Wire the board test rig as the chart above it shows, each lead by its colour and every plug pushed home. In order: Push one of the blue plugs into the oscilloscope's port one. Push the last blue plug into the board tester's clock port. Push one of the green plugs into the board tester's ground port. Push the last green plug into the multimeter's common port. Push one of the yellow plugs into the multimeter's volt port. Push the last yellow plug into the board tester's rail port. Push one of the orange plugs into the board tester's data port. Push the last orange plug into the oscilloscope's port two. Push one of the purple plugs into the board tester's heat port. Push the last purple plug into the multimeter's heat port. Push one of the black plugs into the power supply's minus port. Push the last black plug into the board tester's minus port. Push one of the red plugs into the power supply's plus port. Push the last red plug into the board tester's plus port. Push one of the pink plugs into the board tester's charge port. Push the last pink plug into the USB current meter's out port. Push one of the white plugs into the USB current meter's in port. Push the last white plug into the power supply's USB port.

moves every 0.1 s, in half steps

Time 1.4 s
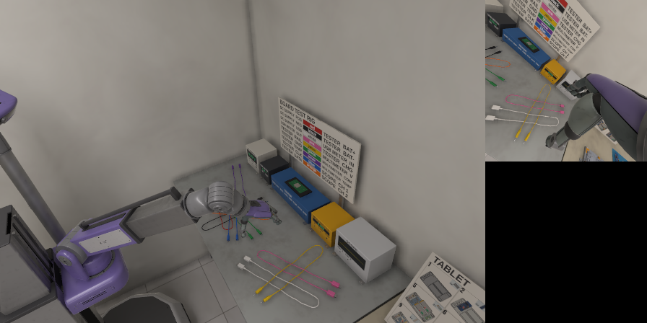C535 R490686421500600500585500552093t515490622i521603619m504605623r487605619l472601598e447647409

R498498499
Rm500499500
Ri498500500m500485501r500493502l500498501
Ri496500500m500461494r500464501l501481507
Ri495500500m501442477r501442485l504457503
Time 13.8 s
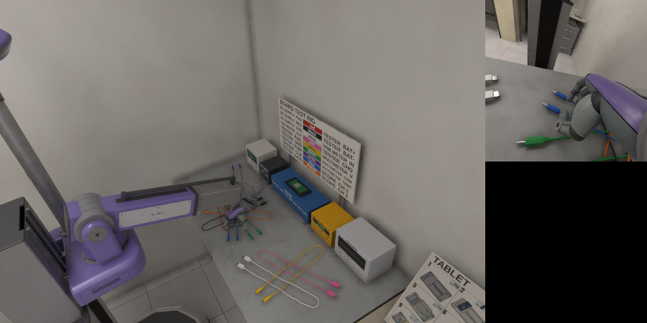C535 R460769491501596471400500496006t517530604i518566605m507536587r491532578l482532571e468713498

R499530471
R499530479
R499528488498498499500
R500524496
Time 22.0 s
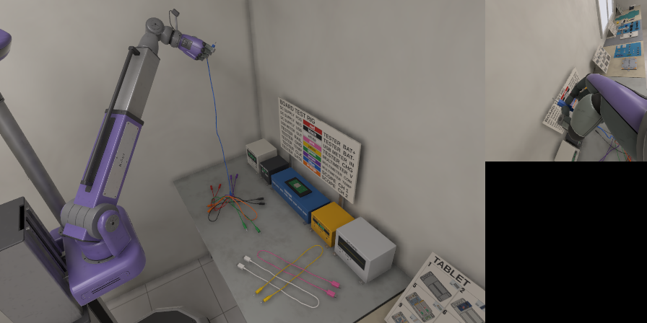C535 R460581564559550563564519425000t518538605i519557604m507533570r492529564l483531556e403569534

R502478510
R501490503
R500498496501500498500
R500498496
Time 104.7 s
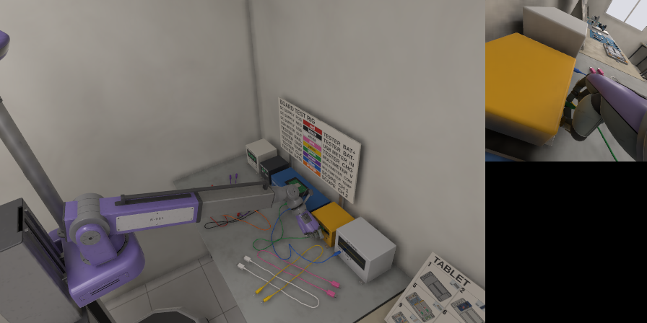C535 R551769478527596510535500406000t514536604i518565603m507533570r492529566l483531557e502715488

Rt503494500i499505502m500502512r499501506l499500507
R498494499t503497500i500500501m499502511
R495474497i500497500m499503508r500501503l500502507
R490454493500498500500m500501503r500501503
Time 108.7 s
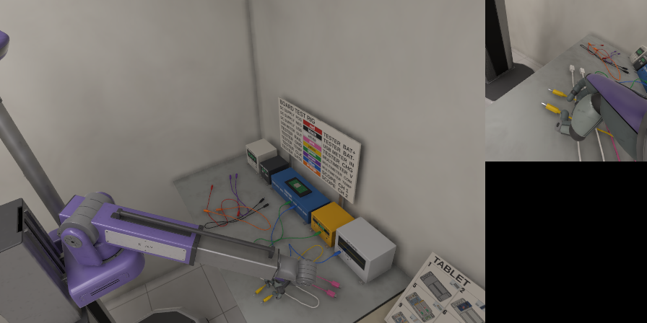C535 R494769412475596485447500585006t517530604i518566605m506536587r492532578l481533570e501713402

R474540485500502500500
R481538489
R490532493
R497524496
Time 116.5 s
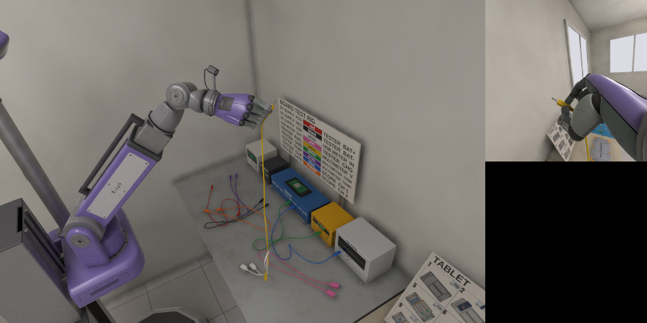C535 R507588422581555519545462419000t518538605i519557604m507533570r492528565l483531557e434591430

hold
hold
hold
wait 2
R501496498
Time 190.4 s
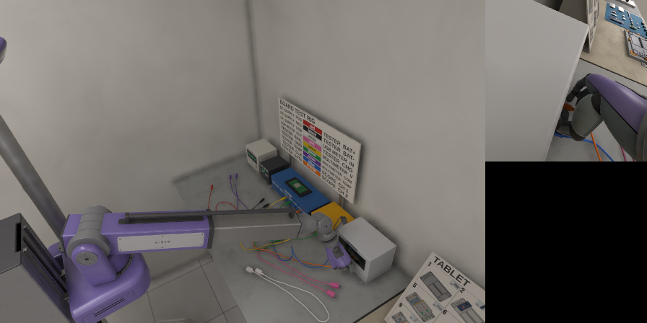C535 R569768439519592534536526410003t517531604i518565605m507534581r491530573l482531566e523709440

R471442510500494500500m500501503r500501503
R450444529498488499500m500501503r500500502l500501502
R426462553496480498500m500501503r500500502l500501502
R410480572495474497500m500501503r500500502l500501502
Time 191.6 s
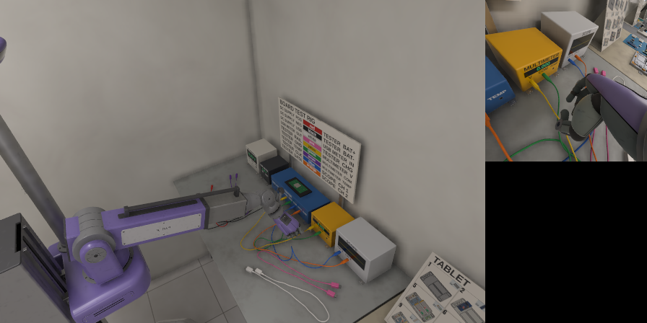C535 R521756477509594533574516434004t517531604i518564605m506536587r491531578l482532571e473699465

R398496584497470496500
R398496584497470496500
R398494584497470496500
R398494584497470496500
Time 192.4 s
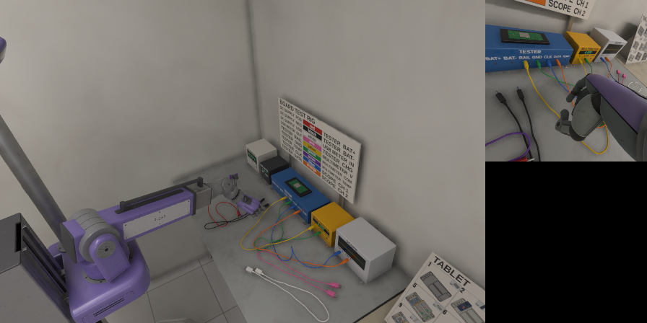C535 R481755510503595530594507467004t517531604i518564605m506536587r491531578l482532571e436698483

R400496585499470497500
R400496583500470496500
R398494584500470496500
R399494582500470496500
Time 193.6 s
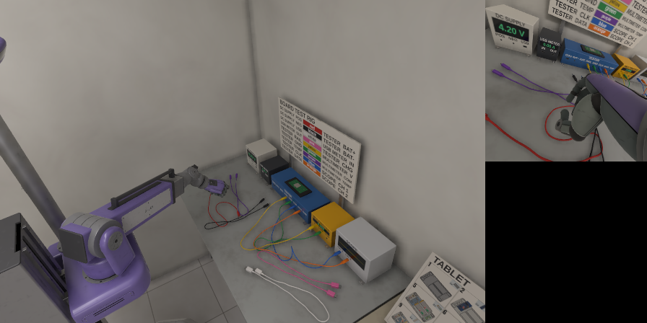C535 R441753544498596529600500507004t517531604i518564605m506536587r491531578l482532571e405698502

hold
hold
hold
R501500498
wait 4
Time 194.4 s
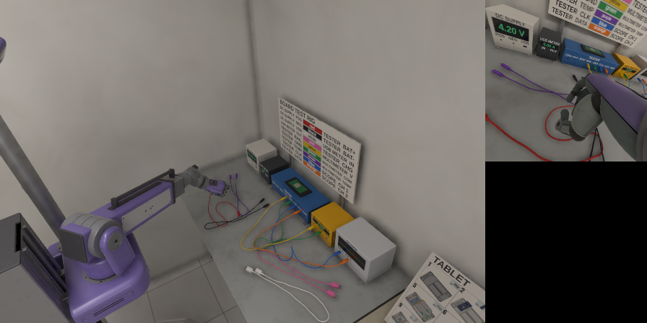C535 R441753544498596529600500507004t517531604i518564605m506536587r491531578l482532571e405698502

B505505500
B514515500
B523526500
R503504504 B531535500
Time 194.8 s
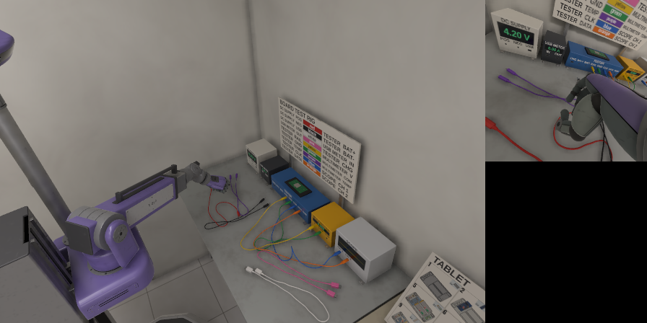C535 R442753554498596529600500507004t517531604i518564605m506536587r491531578l482532571e407698509

B537541500
B541545500
B542546500
B541545500
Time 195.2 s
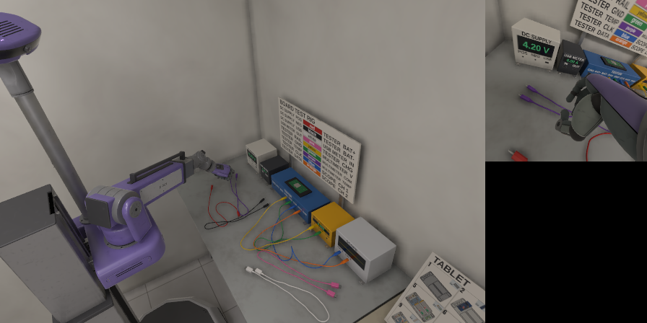C535 R447754579498596529600500507004t517531604i518564605m506536587r491531578l482532571e411699534

B536540500
B531534500
B522525499
B513514499
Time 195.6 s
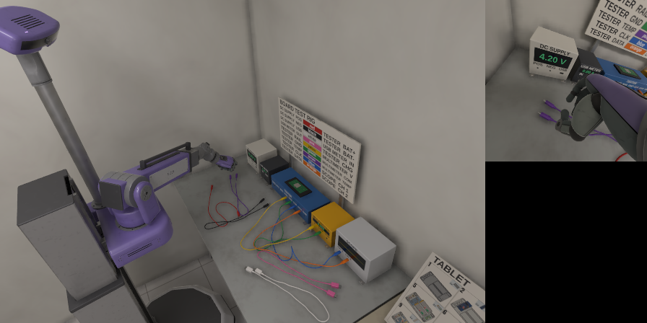C535 R451754596498596529600500507004t517531604i518564605m506536587r491531578l482532571e415698552

hold
hold
hold
hold
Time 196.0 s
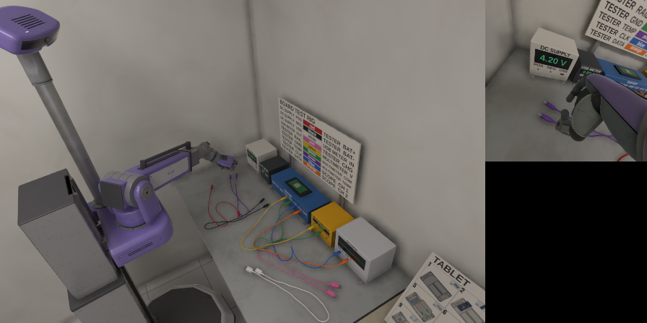C535 R451753596498596529600500507004t517531604i518564605m506536587r491531578l482532571e415698554

R499516502
R498532499
R496548500
R495552502
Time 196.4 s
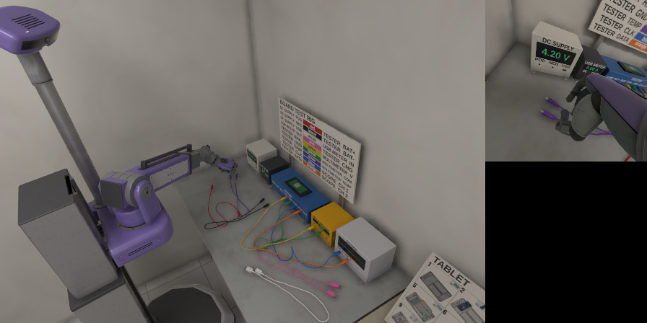C535 R450760597498596529600500507004t517531604i518564605m506536587r491531578l482532571e415703554

R496550503
R497538501
R500522500
hold
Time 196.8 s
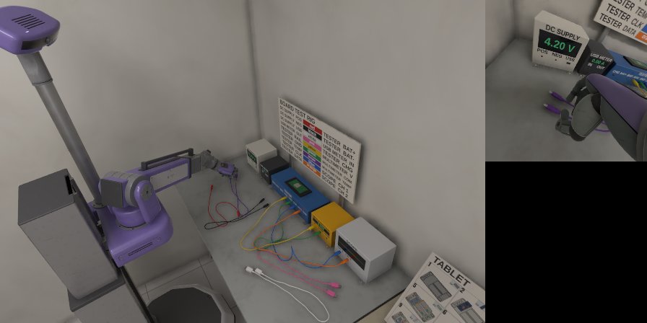C535 R450767597498596529600500507004t517531604i518564605m506536587r491531578l482532571e415710555

hold
hold
R498514508t501498500i500501500
R499530517500502500500
R499540520t500499500
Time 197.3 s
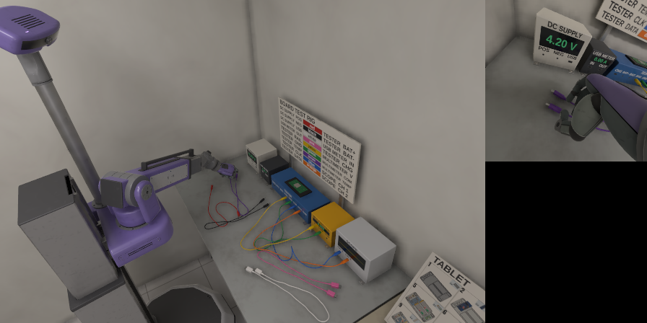C535 R450770599498596529600500507005t518530604i518565605m506536587r491531578l482532571e415713557

R499536515500502500500
R499530506
R499522502
R501512498
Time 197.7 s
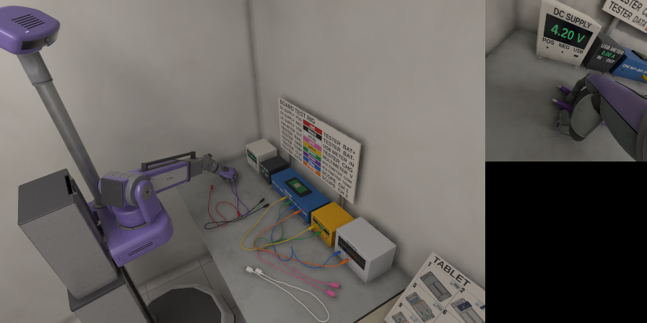C535 R450776601498596529600500506005t517530604i518565605m506536587r491531578l482532571e415718560

hold
hold
R501500498t500504500i500497500
R501498498t500505500i500496500
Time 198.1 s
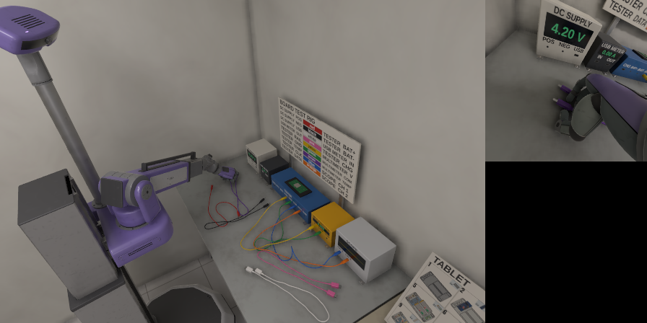C535 R450777601498596529600500506005t518531604i518565605m506536587r491531578l482532571e415719560

Ri500496500
Rt500503500i501495499
Ri501495499
Rt500502500i501495499
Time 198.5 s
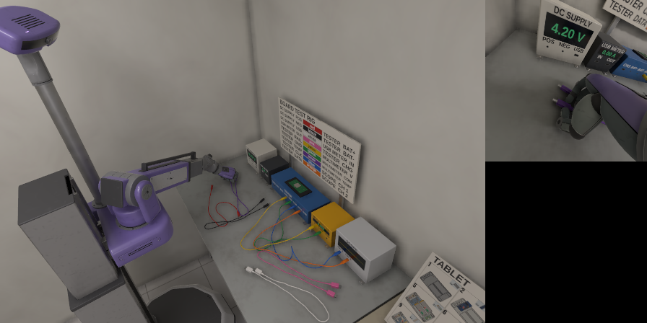C535 R450777601498596529600500506000t518535604i519559604m506536587r491531578l482532571e415719560

Rt500501498i500497498m500500499r500500499l501500500
Rt501510494i502490493m500499497r500499496l501499497
Rt503517488i504484487m500498496l502499496
Rt503519488i504484487m500498496r500499496
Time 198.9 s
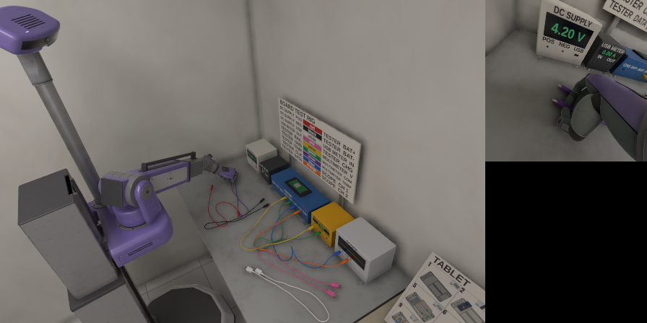C535 R450777601498596529600500506000t518536603i519556602m507535584r492531576l482531568e415719560

Rt502521487i504483488m500498496r500499496l502500496
Rt502521486m500498496r500499496l501499496
Ri504484489m500499496r500499496l501499496
R499486497t502521485m500499496r500499496l501499496
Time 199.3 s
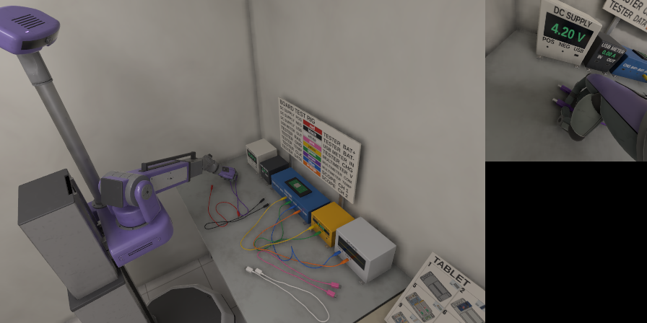C535 R450777601498596529600500506000t518537604i519556602m507533580r492530572l483530563e415718560

R499464497i504483488m500499496r500499496l501500496
R500436500m500499496r500499496
R500414500t503520484m500499496r500499496l500500498
R513416482500506500500m500500496r500500496l500500498
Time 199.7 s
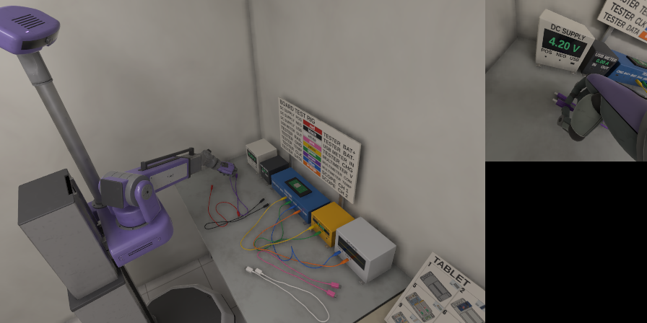C535 R450766601498596529600500506000t518537604i519556603m507532575r492528568l484530559e415710559

R536432448501516503500
R559460419499524506500
R573482402501530507500m500500497r500500497l500501500
R577496395501532507500
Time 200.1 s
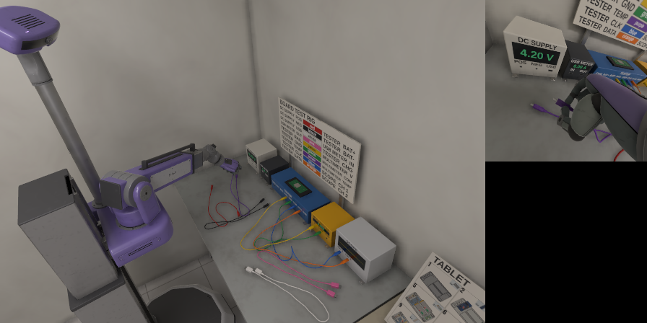C535 R459757588499596529600504492000t518537604i519556603m507532572r492529565l483530557e421701551

R579500391499534506500
R579502391498534508500
R580502392501534507500
R579502389501534507500
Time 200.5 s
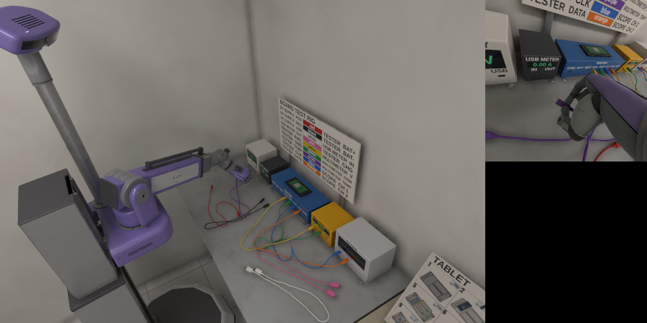C535 R474757568500595530595509470000t518537604i519556603m507532570r492528564l483531557e433699538

R579500391501534507500
R579500391501534507500t502520483i504483488
R580502392502534505500
R579502389502534505500
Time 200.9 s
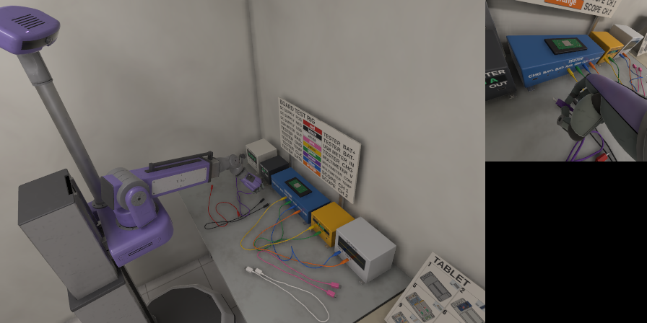C535 R490757547502595532586515451000t518537604i519556603m507532570r492528564l483531557e446698525

R581502390502534505500
R580500392502534505500
R580500394502534505500
R579500391502534505500
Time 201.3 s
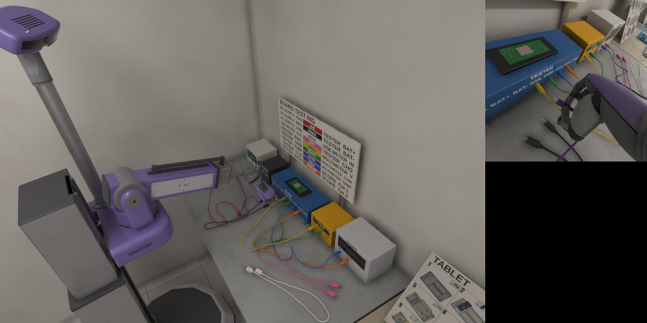C535 R505758526505594533572520433000t518538604i519556603m507532570r492528564l483531557e460698513

R579502389505534504500
R579502391505534504500
R577502395505534504500
R569514416503528504500
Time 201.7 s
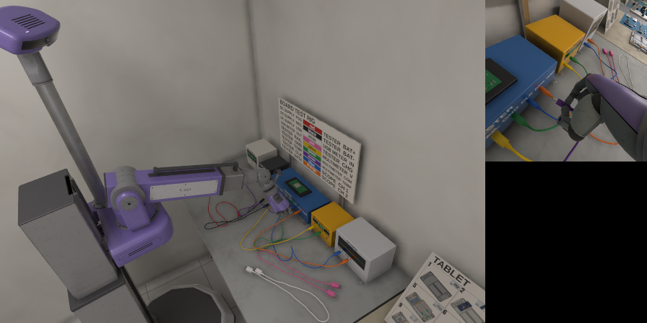C535 R520758506509593535554525420000t518538604i519556603m507532570r492528564l483531557e475698499

R558536448502518501500
R545550480500510500500
R531550499t502520482i504483489
R518536504
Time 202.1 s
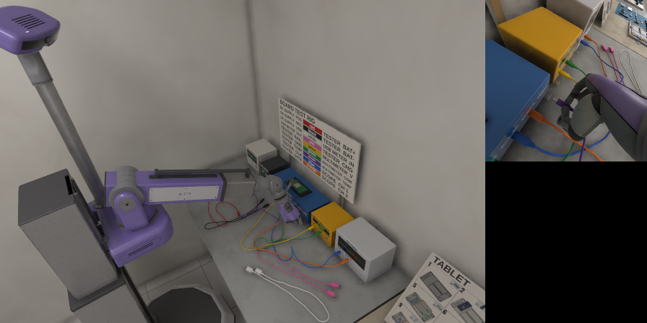C535 R530766499511593535547526416000t518538604i519556603m507532570r492528564l483531557e486705496

R507516503
hold
hold
hold
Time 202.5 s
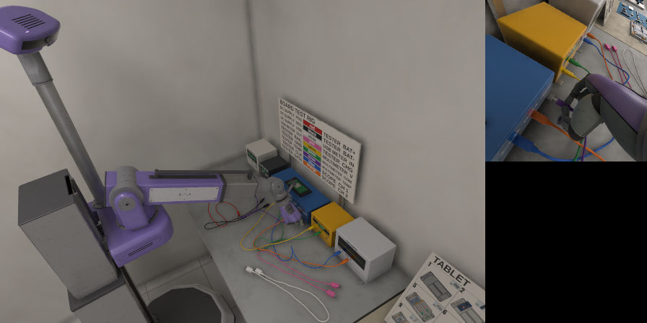C535 R531768500511593535547526416000t518538604i519557604m507532570r492528564l483531557e487707496

hold
hold
hold
R497500501
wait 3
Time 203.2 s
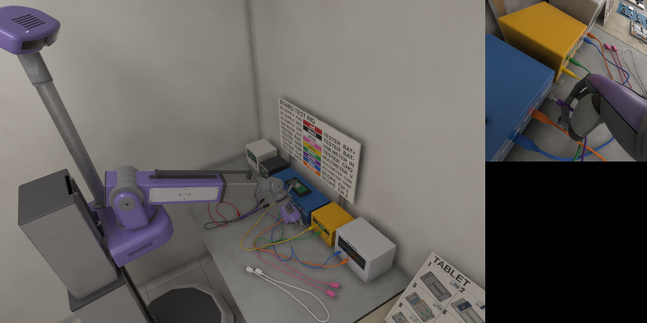C535 R530769500511593535547526416000t518538604i519557604m507532570r492528564l483531557e486707497

R508500502
R514502507500502500500
R520500509
R518500509t502520481i504483489
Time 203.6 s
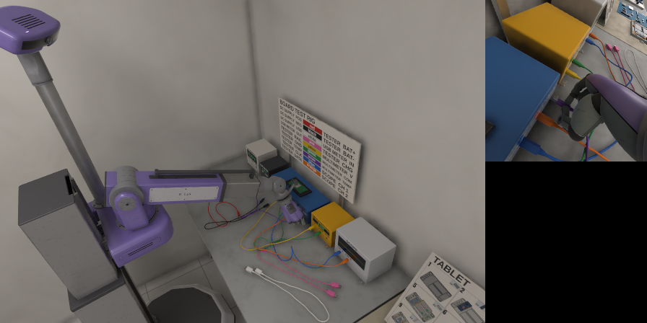C535 R533769502511593535546526415000t518538604i519557604m507532570r492528564l483531557e489707498

R514498507
R511498505
hold
hold
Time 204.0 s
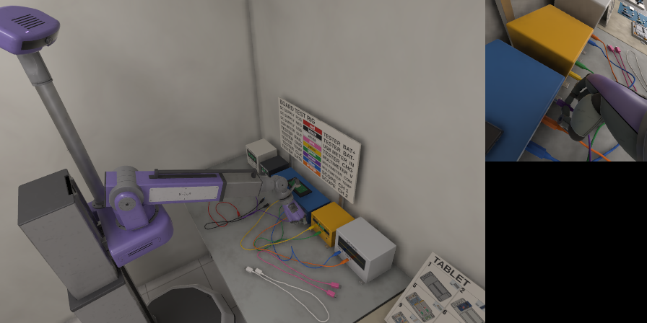C535 R535769502511593535546526415000t518538604i519557604m507532570r492528564l483531557e491708499

hold
hold
R504500502
R507500503500504500500
R509498504500506500500
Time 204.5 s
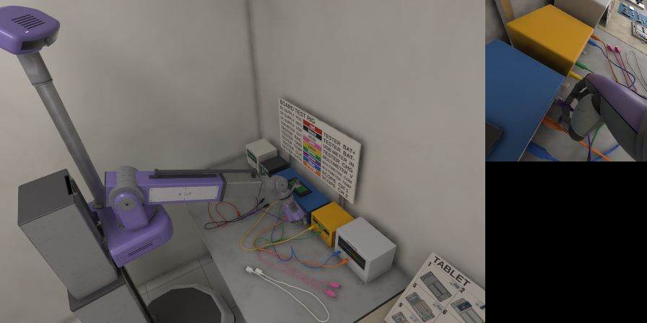C535 R535769503512593535545526415000t518538604i519557604m507532570r492528564l483531557e491708499

R511498505500506500500
R513500506500506500500
R514500507500506500500
R514498507500508500500
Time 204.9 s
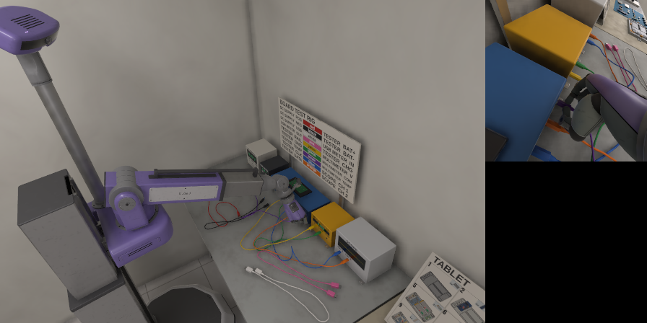C535 R536769503513593534541526413000t516538604i519557604m507532570r492528564l483531557e493708501

R515500510500508500500
R513500506
Rt505519485i505481484
hold
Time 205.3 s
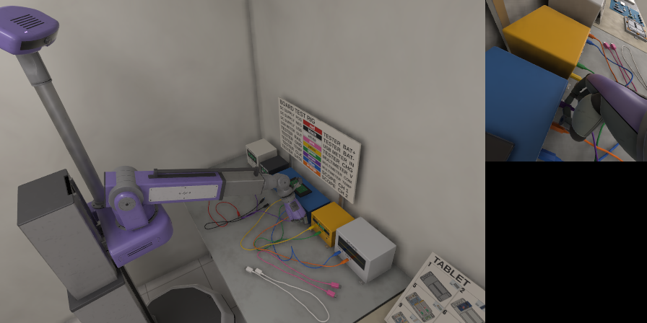C535 R537769503515593533538526411000t515538604i519557604m507532570r492528564l483531557e494708502

hold
R507502503t502510493i502489493
R504502502t500501500i500500501r499500500
R500500500t500499500i499501501r500499500
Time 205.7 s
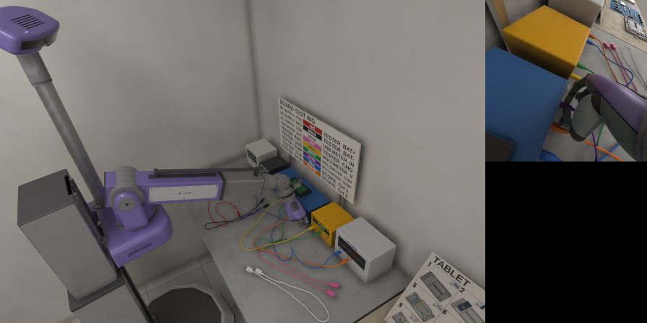C535 R537769503515593533538526411000t515538605i521557604m507532570r492528564l483531557e494708502

R496500500i498502501r501500500
Rr500500499
Rt501499499i500502500
Rt500495501i499505501m500500501r499500500
